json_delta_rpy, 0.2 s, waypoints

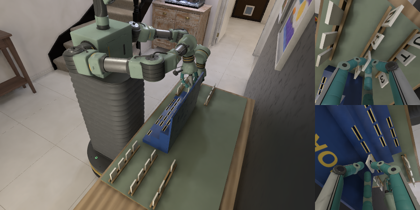R 497 130 212, 24 0 -97, -49 86 -12, 20, tips 0 -18 147, 15 9 146, -15 9 147. L 494 330 83, 5 0 -100, 51 86 3, 2, tips 0 9 145, 11 -6 146, -6 -1 145. Base. Camera 704 -700 804, -33 67 -67, 88 48 4

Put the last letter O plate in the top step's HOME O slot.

{"right": {"position": {"x": -9.9, "y": -46.6, "z": 14.6}, "rotation": {"roll": 0.0, "pitch": 0.6, "yaw": 0.0}, "thumb": {"thumb_x": 0.0, "thumb_y": 0.4, "thumb_z": 0.0}, "index": {"index_x": 0.1, "index_y": 0.3, "index_z": 0.0}, "middle": {"middle_x": -0.8, "middle_y": 0.0, "middle_z": 0.0}}, "left": {"position": {"x": -7.7, "y": -15.8, "z": 51.3}, "rotation": {"roll": -0.1, "pitch": -0.9, "yaw": 0.5}, "grip": 0.00, "thumb": {"thumb_x": 0.0, "thumb_y": -9.1, "thumb_z": -4.7}, "index": {"index_x": -16.8, "index_y": 9.3, "index_z": -9.5}, "middle": {"middle_x": 14.0, "middle_y": 5.0, "middle_z": -9.0}}, "base": {"forward": 0.1, "left": -0.1, "turn_left": 0.0}}
